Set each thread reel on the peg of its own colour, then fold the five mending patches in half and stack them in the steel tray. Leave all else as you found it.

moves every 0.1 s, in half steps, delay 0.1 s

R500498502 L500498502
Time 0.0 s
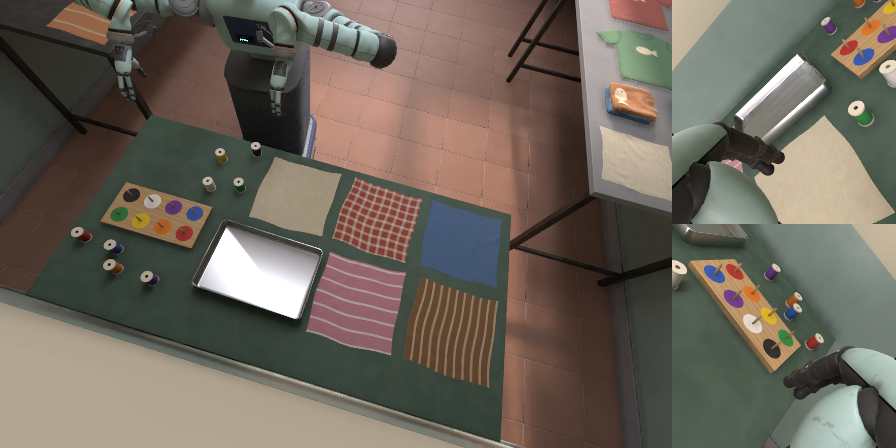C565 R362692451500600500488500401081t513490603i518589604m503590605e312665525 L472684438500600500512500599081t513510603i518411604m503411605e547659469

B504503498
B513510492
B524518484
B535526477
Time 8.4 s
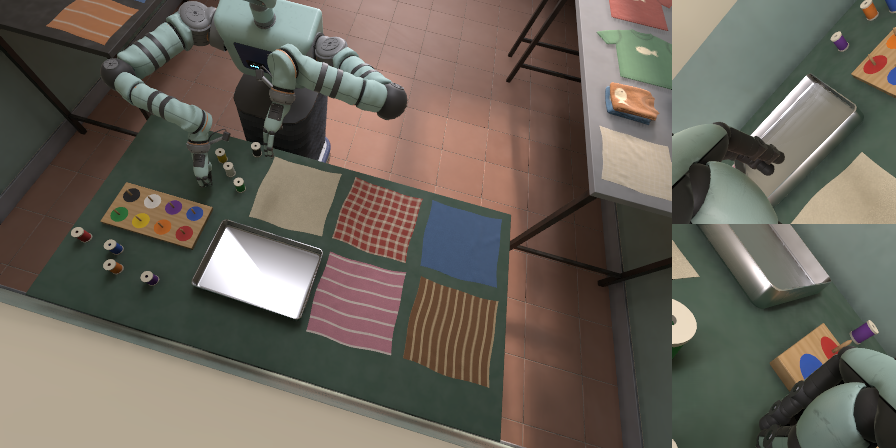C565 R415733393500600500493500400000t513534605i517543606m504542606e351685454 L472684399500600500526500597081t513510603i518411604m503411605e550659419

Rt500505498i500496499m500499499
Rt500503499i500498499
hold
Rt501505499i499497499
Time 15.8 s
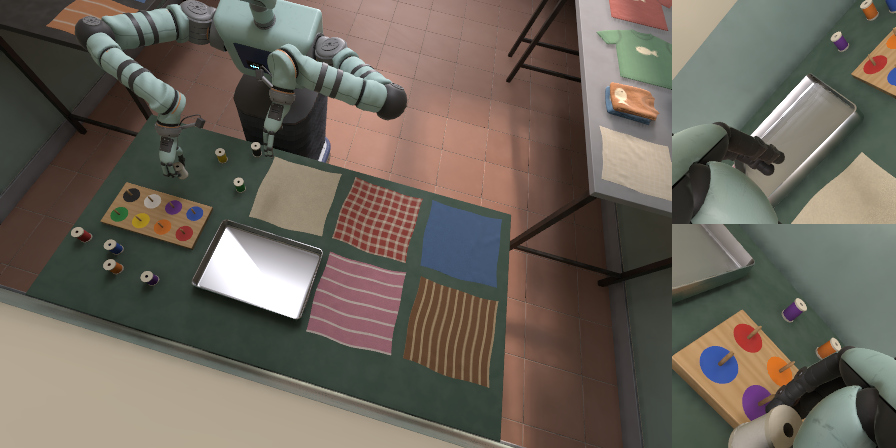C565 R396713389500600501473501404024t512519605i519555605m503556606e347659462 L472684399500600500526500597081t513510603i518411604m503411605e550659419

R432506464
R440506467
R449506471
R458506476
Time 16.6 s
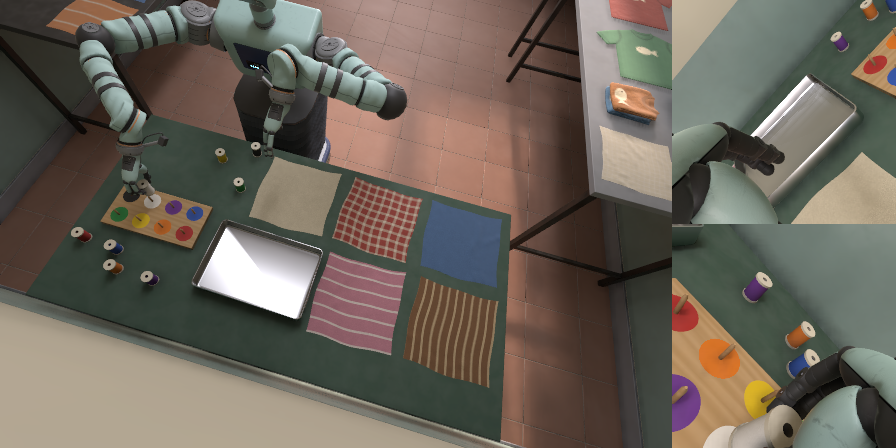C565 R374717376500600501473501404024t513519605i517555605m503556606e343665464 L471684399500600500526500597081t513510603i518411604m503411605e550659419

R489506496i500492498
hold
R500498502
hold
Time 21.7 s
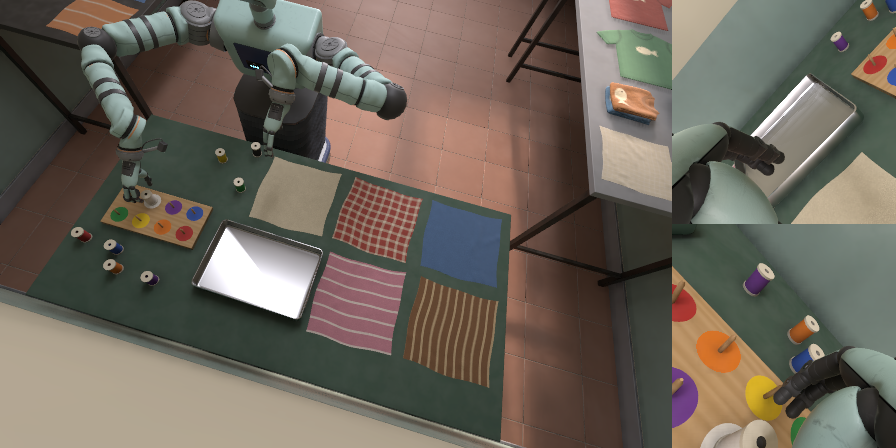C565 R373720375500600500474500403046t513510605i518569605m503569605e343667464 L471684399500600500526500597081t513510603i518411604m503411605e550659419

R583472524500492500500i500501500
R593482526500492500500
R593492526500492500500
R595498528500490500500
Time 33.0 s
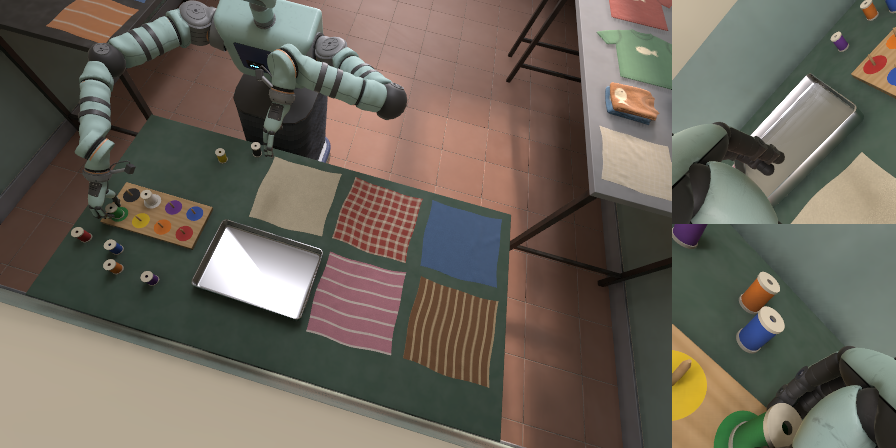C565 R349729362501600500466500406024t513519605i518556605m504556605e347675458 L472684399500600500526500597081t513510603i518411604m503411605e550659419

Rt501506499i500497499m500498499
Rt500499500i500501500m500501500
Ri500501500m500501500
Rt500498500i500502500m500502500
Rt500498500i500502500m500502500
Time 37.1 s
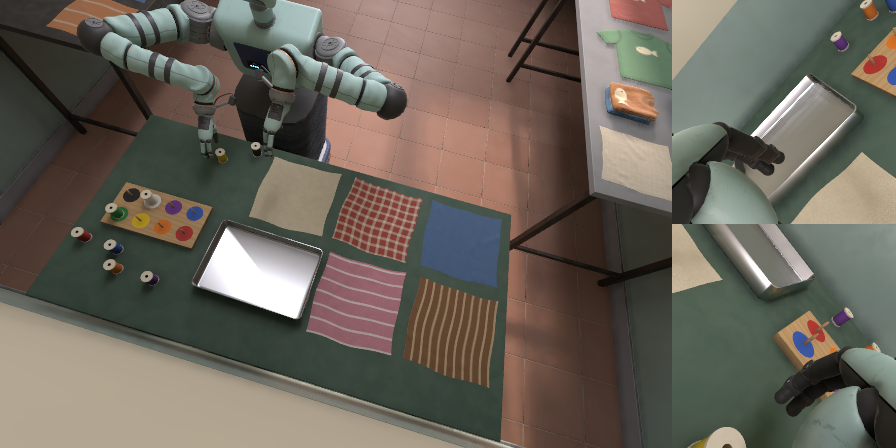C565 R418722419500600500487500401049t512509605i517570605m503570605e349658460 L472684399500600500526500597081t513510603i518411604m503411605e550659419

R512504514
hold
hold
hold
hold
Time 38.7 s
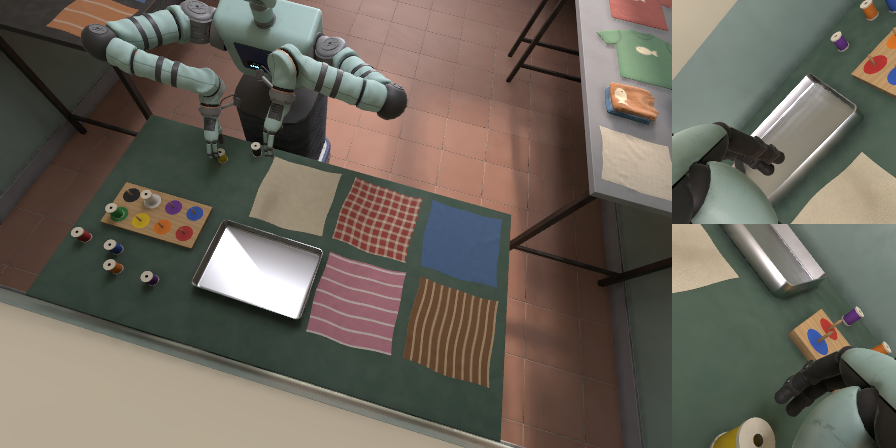C565 R420726421500600500488500401048t512509605i517570605m503570605e352661457 L472684399500600500526500597081t513510603i518411604m503411605e550659419

R502526502t500508499i500494499m500496499
R500520502t500500499i500499500m500499500
R499514504t500498500
R501506504
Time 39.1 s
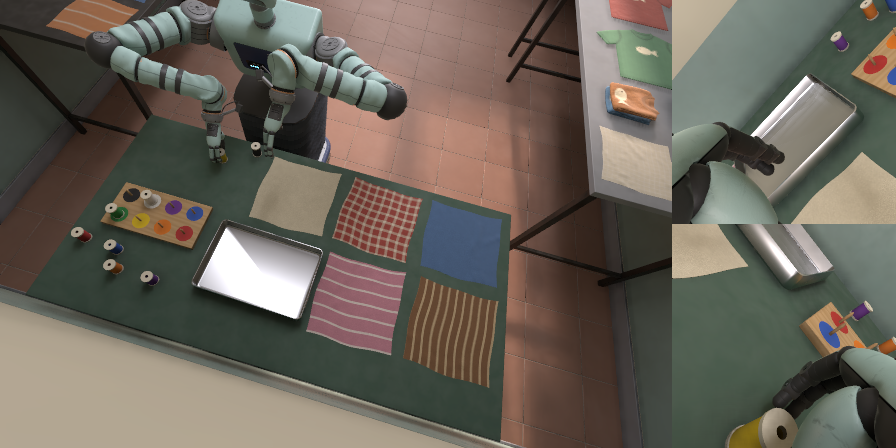C565 R420732421500600500488500401038t513515604i517565605m503567605e352665455 L472684399500600500526500597081t513510603i518411604m503411605e550659419

hold
hold
Rt500503500i500497500m500497500
Rt500505500i500495500m500495500
Rt500505500i500495500m500495500
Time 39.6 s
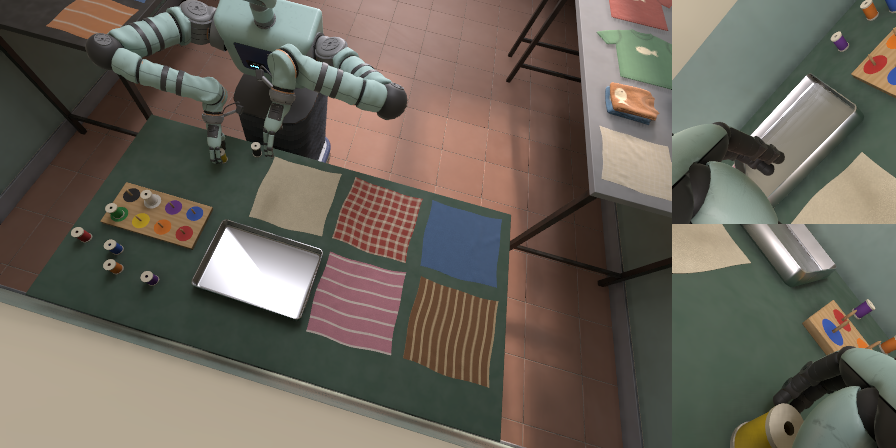C565 R420733421500600500488500401042t512512605i517567605m503567605e352665455 L472684399500600500526500597081t513510603i518411604m503411605e550659419

Rt500505500i500495500m500495500
Rt500504500i500495500m500495500
Rt500504500i500495500m500495500
Rt500505500i500495500m500495500
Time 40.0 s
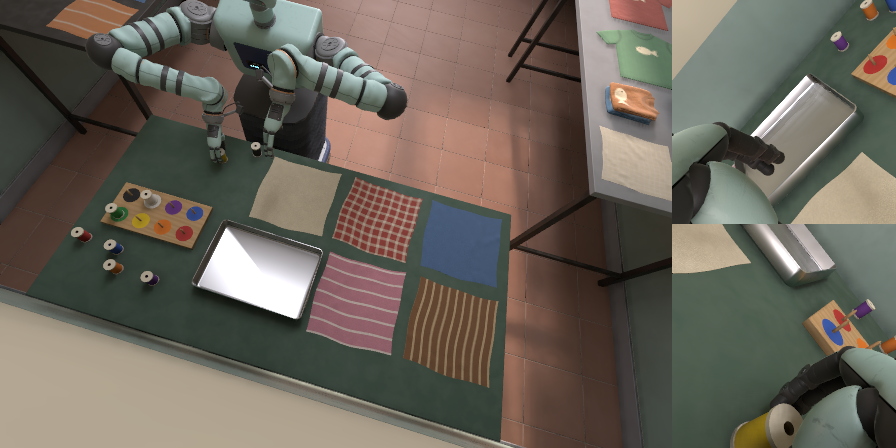C565 R420733421500600500488500401030t513518605i517560605m503560605e352665455 L472684399500600500526500597081t513510603i518411604m503411605e550659419

Rt500501500i500499500m500499500
Rt500507499i500496499m500498499
Rt501513497i500492498m500496498
Rt501517495i500490497m500494498
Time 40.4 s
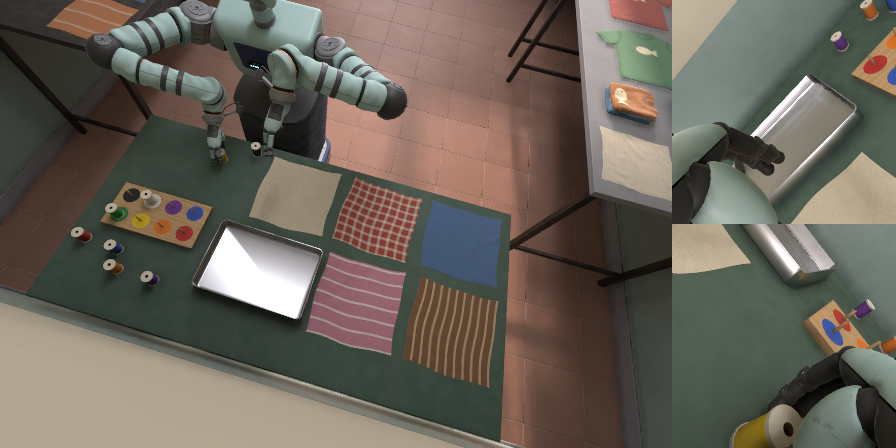C565 R420733421500600500488500401027t513518605i517558606m503558606e352665455 L472684399500600500526500597081t513510603i518411604m503411605e550659419

Ri500490497
Rt501517496i499488497m501493498
hold
hold
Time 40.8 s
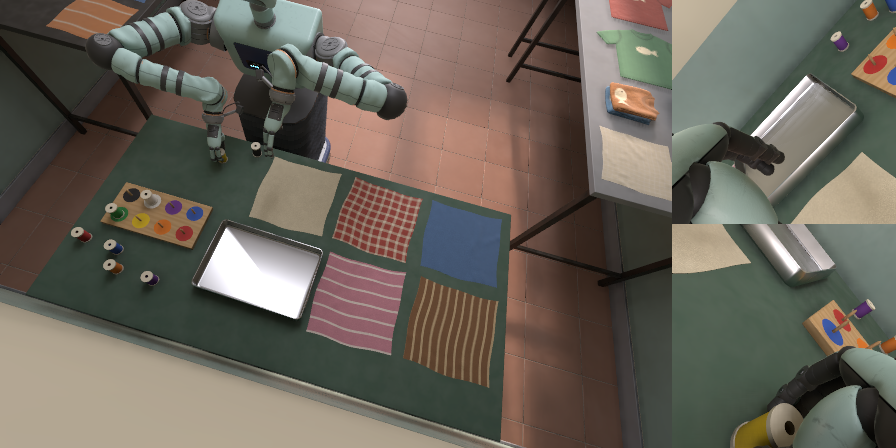C565 R420733421500600500488500401024t513520604i518557605m503558605e352665455 L472684399500600500526500597081t513510603i518411604m503411605e550659419

R500480500
R498464500
R498456500
R498456498
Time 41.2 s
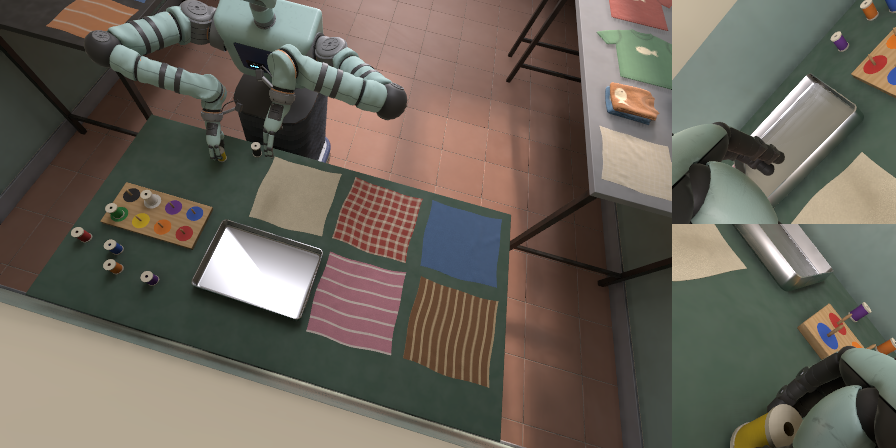C565 R420730421500600500488500401024t513520605i518556605m504557605e352663456 L472684399500600500526500597081t513510603i518411604m503411605e550659419

R495456497
R491456493500500502500
R483458482
R473460468500502500500
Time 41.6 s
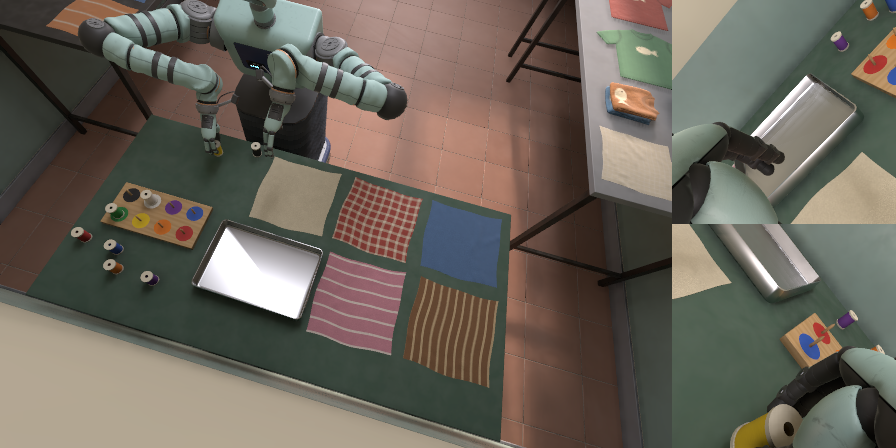C565 R419720420500600500488500401024t513520605i518556605m504557605e351657459 L472684399500600500526500597081t513510603i518411604m503411605e550659419

R458462448500504500500
R443466434498506500500
R436478427498506500500
R434488423498506500500
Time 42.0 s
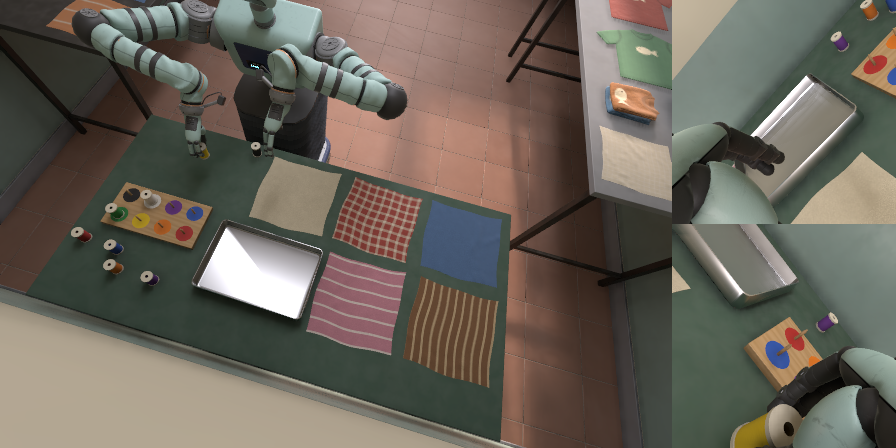C565 R410713409500600500486500401024t513520605i518556605m504557605e346655464 L472684399500600500526500597081t513510603i518411604m503411605e550659419

R433494421498506500500
R435498421498506500500
R436500423498506500500
R436502425498504502500
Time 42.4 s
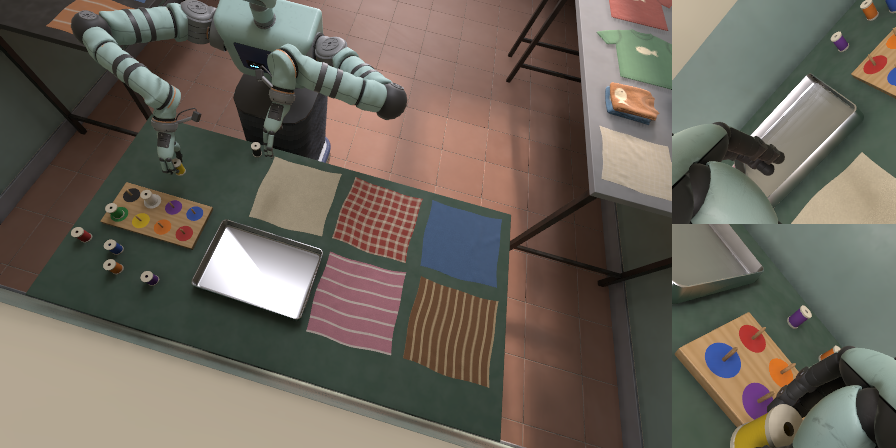C565 R395712391500600500481500402024t513520605i518556605m504557605e345658465 L471684399500600500526500597081t513510603i518411604m503411605e550659419

R439504428498504502500
R445504433498506500500
R451504441
R456504448498504502500
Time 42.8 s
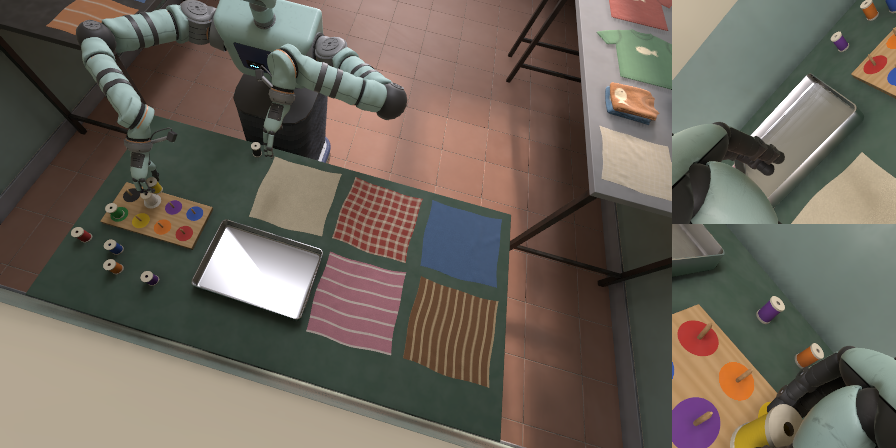C565 R381713374500600501478501403024t513520605i518556605m504557605e347662461 L471684399500600500526500597081t513510603i518411604m503411605e550659419

R463506455
R470512462498504500500
R475516469
R478518473
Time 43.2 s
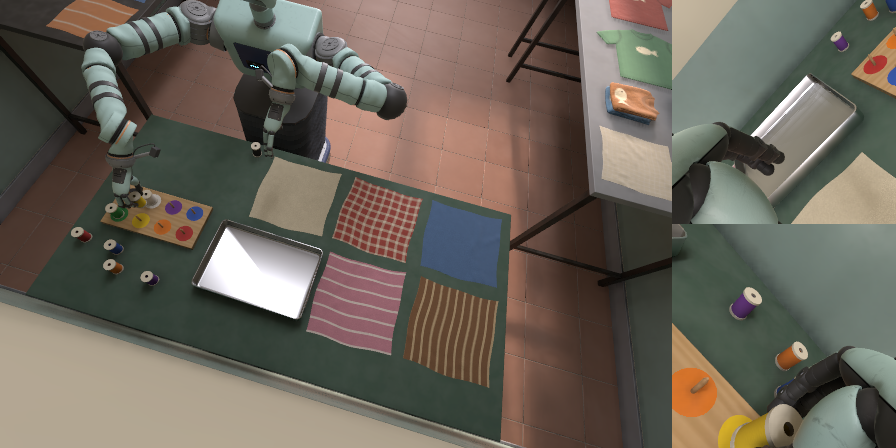C565 R372715364500600501475501403024t513520605i518556605m504557605e351665456 L472684399500600500526500597081t513510603i518411604m503411605e550659419

R480516477498502502500
R485514482
R493506491t502518495m500494498
R498500500
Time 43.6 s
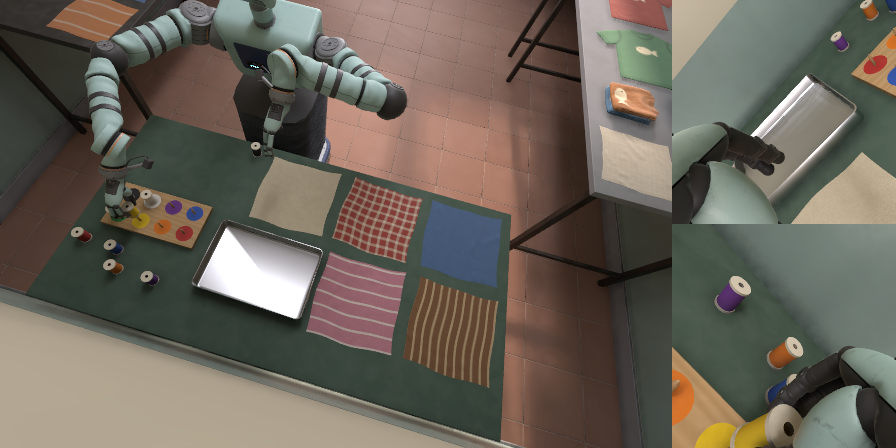C565 R367719358499600501474500403024t513520605i518556605m504557605e354669453 L471684399500600500526500597081t513510603i518411604m503411605e550659419

hold
hold
hold
hold
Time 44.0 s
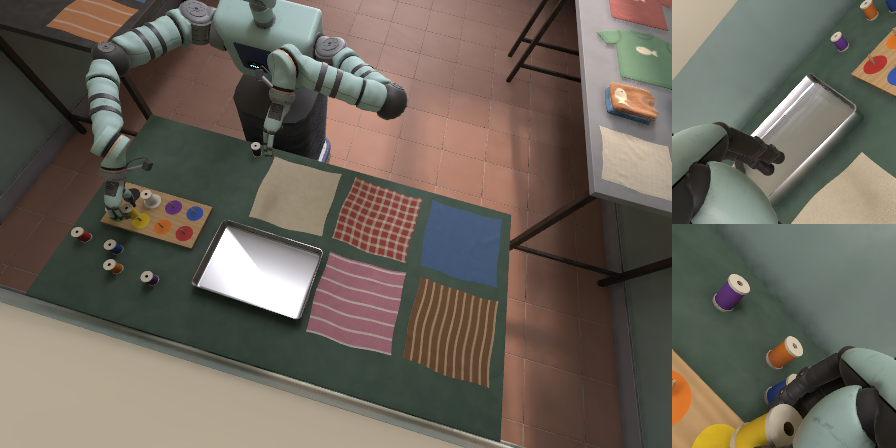C565 R367719358499600500474500403024t513520605i518556605m503557605e354670453 L472684399500600500526500597081t513510603i518411604m503411605e550659419

R502498502
R502504502
R503508504
R501508504
R500506502
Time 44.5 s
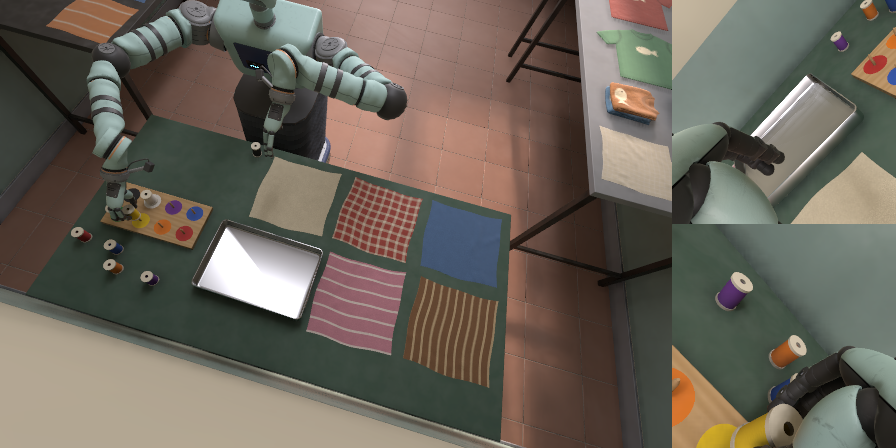C565 R367721358499600500474500403024t513520605i518556605m503557605e354670453 L472684399500600500526500597081t513510603i518411604m503411605e550659419

R500508502
R501508504
R501508504
R500506502
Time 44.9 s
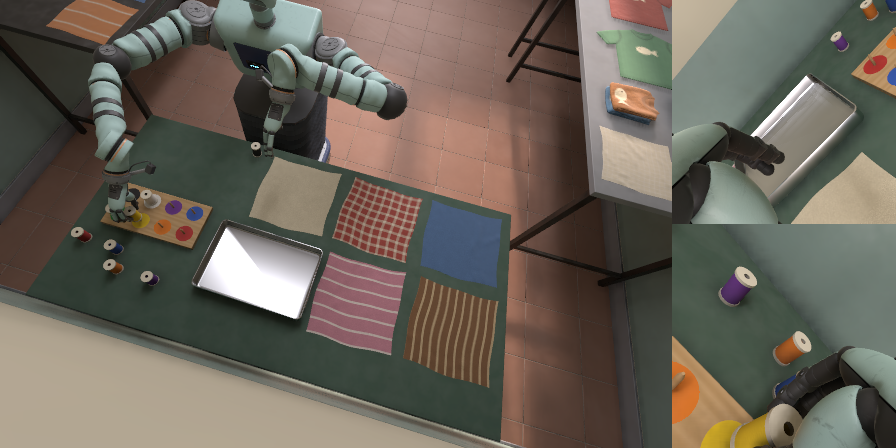C565 R367723358499600500474500403024t513520605i518556605m503557605e354672452 L472684399500600500526500597081t513510603i518411604m503411605e550659419

R500506502
R501508504
R501508504
R500508502
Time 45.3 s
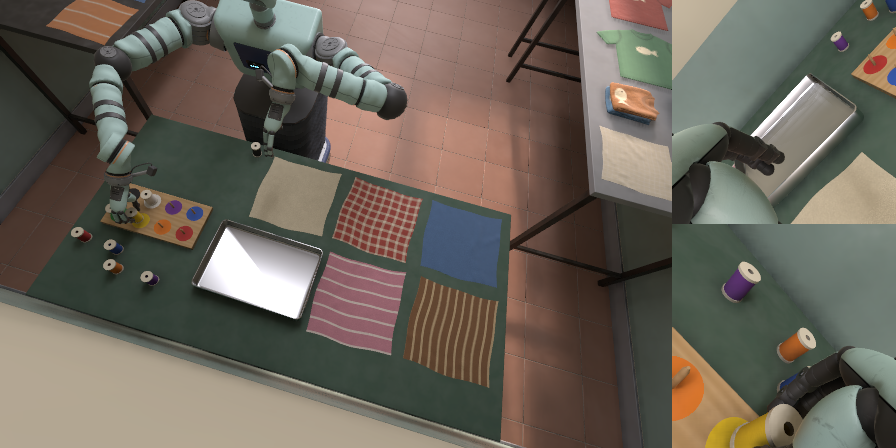C565 R367726358499600500474500403024t513520605i518556605m503557605e354673452 L472684399500600500526500597081t513510603i518411604m503411605e550659419

R500508502
R501508504
R501508504
R500506502
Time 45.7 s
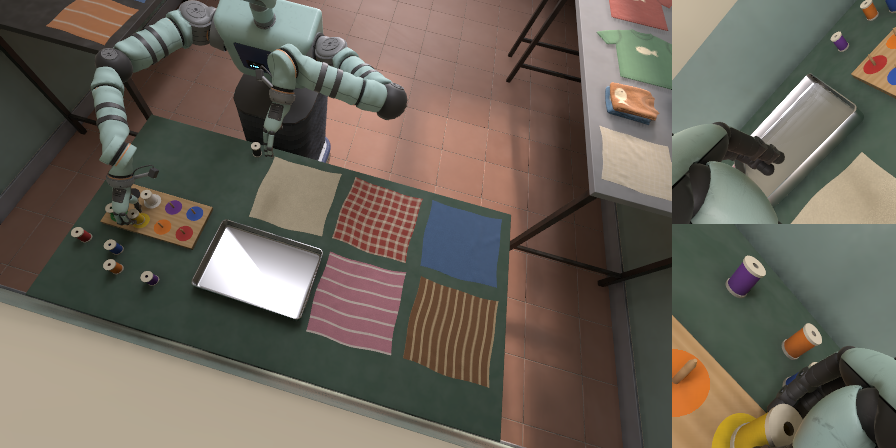C565 R367728358499600500474500403024t513520605i518556605m503557605e354674452 L472684399500600500526500597081t513510603i518411604m503411605e550659419

R502506502
R501504504
R501502504
R500496502
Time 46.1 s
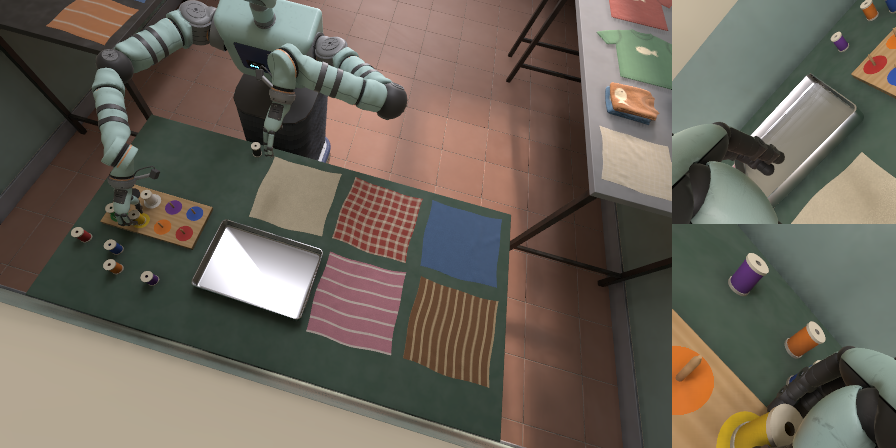C565 R367730358499600500474500403024t513520605i517556605m503557605e354675452 L472684400500600500526500597081t513510603i518411604m503411605e550659419

hold
hold
hold
Rt500517495
hold
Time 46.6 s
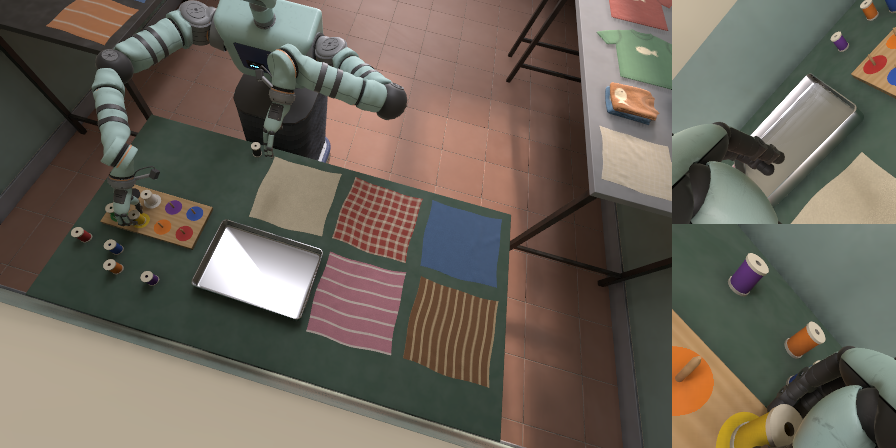C565 R367729358499600500474500403024t513520605i517556605m503557605e354675452 L472684399500600500526500597081t513510603i518411604m503411605e550659419

Rt500509498i500494498m500497499
Rt501500500i500500501m500499500
Rt501499500i500501500m500501500
Rt500499500i500502500m500502500
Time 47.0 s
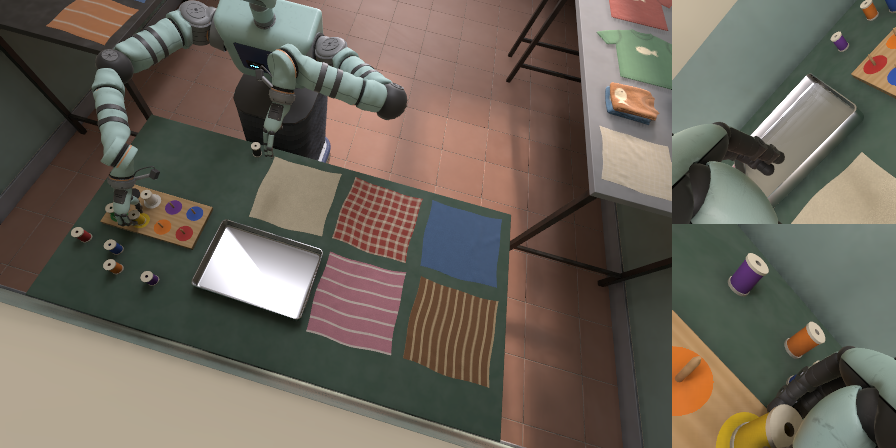C565 R367729357499600500474500403026t513519605i518557606m503558606e354675452 L472684399500600500526500597081t513510603i518411604m503411605e550659419

Rt500499500m500503500
Rt500498500i500503500m500503500
Rt500492500i500508500m500508500
Rt500493500i500508500
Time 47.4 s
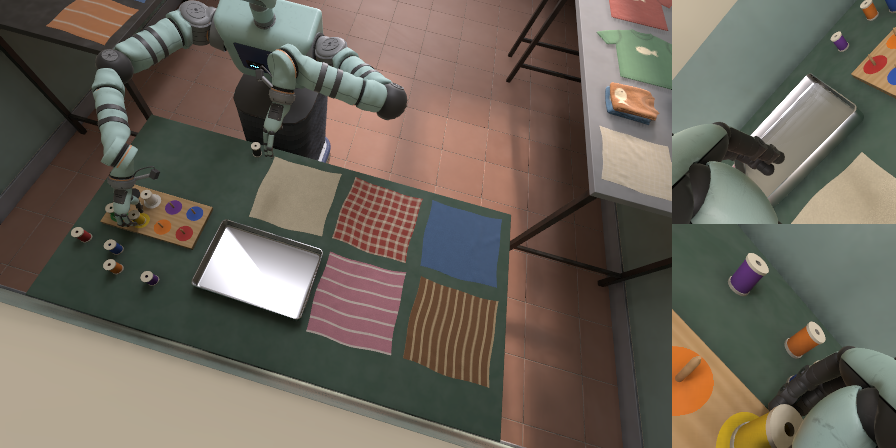C565 R367730357499600500474500403032t513517605i518560606m503561606e354675452 L472684399500600500526500597081t513510603i518411604m503411605e550659419

hold
Rt500499500m501502500
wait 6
R501496504
hold
hold
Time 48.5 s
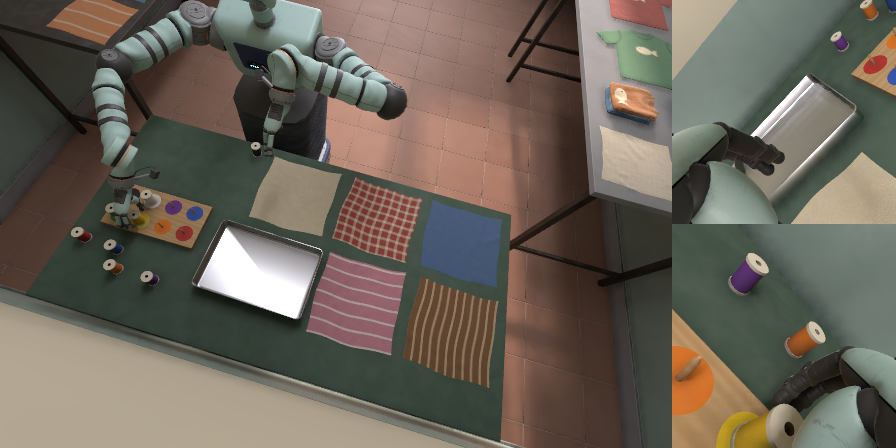C565 R367729358499600500474500403044t513511605i518567606m504567606e354675452 L472684399500600500526500597081t513510603i518411604m503411605e550659419

R501482504i500501500m500501500
R501466504t500499500
R503460504
R503464504i500501500m500501500
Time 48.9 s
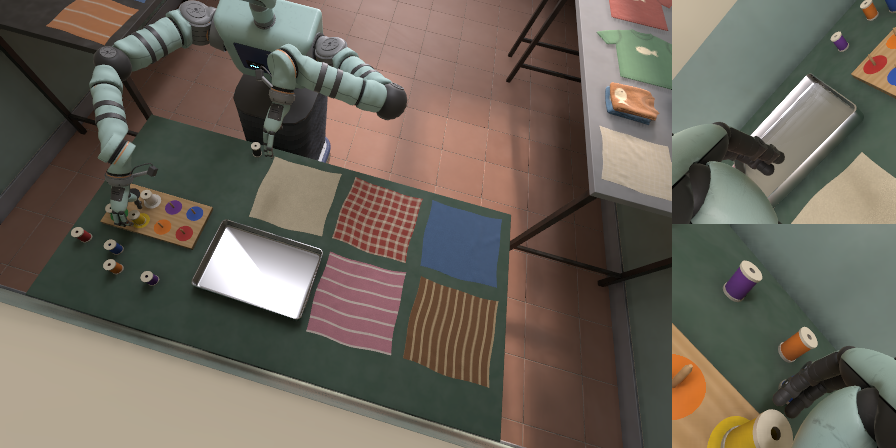C565 R367725358499600500474500403045t513511605i518568606m504568606e354673452 L471684399500600500526500597081t513510603i518411604m503411605e550659419

R503470506
R508474511t500499500i500501500
R522476523500498498500
R536474535500496498500t500499500i500501500m500501500
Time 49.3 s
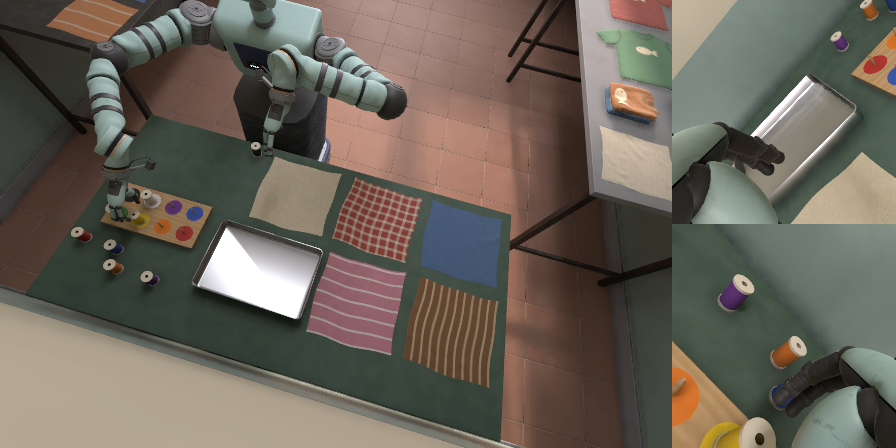C565 R369719359499600500474500403046t513510605i518569606m504569606e354669453 L472684399500600500526500597081t513510603i518411604m503411605e550659419

R550474547500496500500
R563478557500494500500t500499500
R570484564502494500500
R573490568502494500500
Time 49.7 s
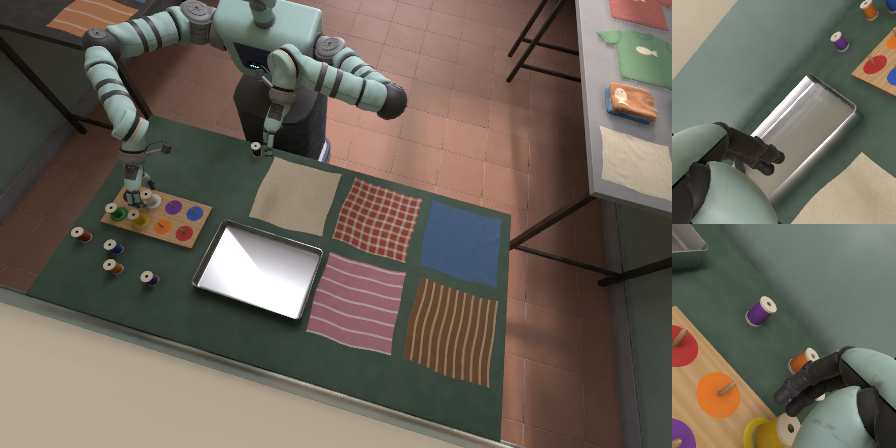C565 R381715370499600499478499402048t513509605i518569606m504570606e350664458 L472684399500600500526500597081t513510603i518411604m503411605e550659419

R575494567502494498500
R573496568502494498500i500501500m500501500
R575498569502492500500
R578500571502492500500
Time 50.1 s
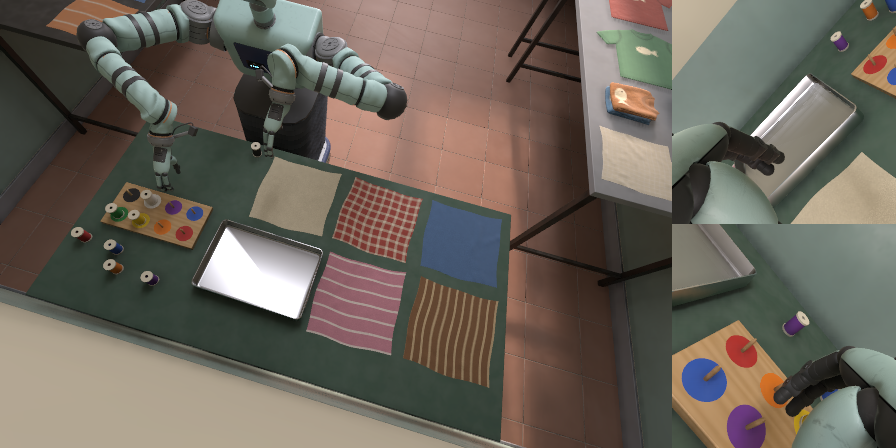C565 R397714384500600499482499402049t513509605i518570606m504570606e348660460 L472684399500600500526500597081t513510603i518411604m503411605e550659419

R578500571502494498500
R578502571502494498500
R578502571502492500500
R575502567502492500500
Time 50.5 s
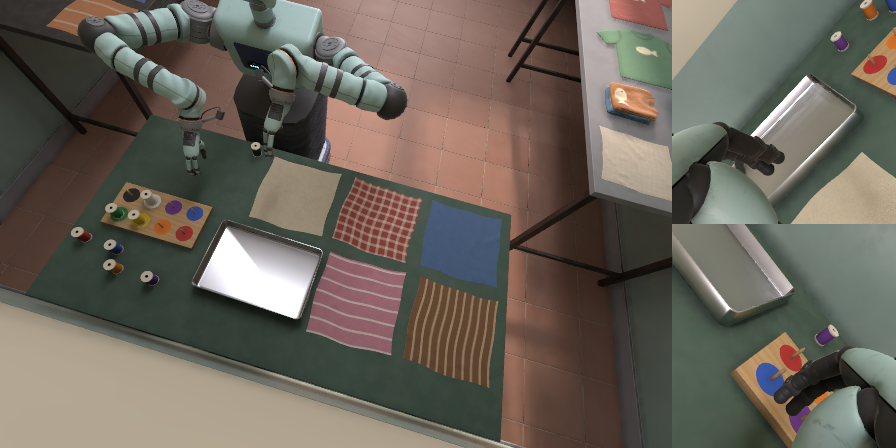C565 R415715399500600499487499401049t513509605i518570606m504570605e351657459 L472684399500600500526500597081t513510603i518411604m503411605e550659419

R570502564502494500500
R566502561502494500500
R559504556500494498500
R554506550500494498500
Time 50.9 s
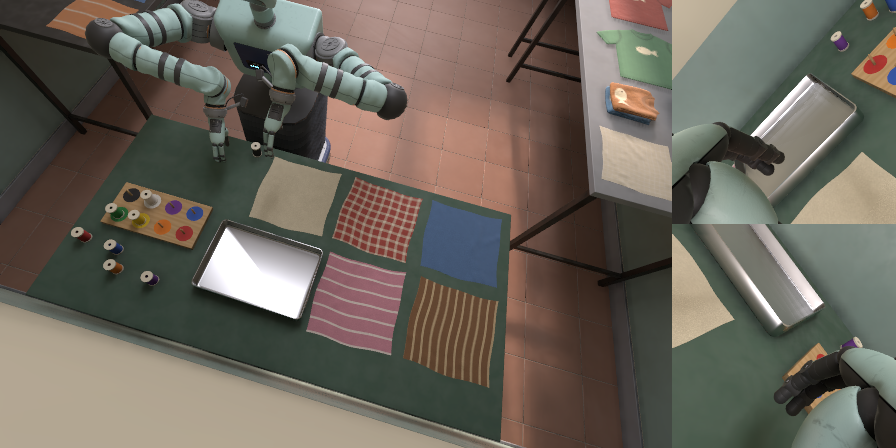C565 R430716413500600499492499400049t513509605i518570606m504570605e359654453 L472684399500600500526500597081t513510603i518411604m503411605e550659419

R547508545
R543510540502496500500
R538514535
R533516531500496500500e533514481
